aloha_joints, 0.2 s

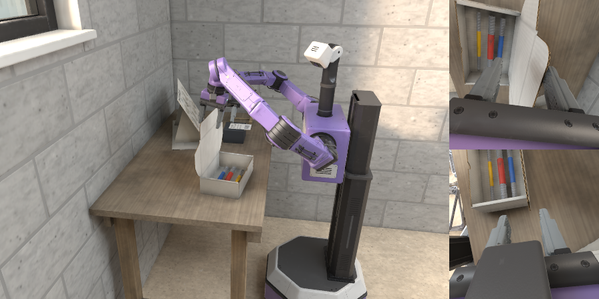R joints 120 44 83 102 -28 -72 -8, 483 -23 202, 8 66 -74, 99 -12 0, 44. L joints 139 47 76 85 -16 -133 -9, 503 257 292, 20 -2 -98, 97 -11 20, 60. Torso joints 568. Base. Camera 227 1554 801, 15 -89 -43, -99 -17 0
[2.421, 0.816, 1.326, 1.480, -0.277, -2.319, -0.155, 0.64, 2.088, 0.769, 1.448, 1.776, -0.484, -1.257, -0.147, 0.47, 0.568, 0.000, 0.000, 0.000]

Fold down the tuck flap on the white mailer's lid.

[2.408, 0.832, 1.336, 1.502, -0.306, -2.295, -0.168, 0.64, 2.087, 0.770, 1.448, 1.777, -0.484, -1.257, -0.148, 0.47, 0.568, 0.000, 0.000, 0.000]
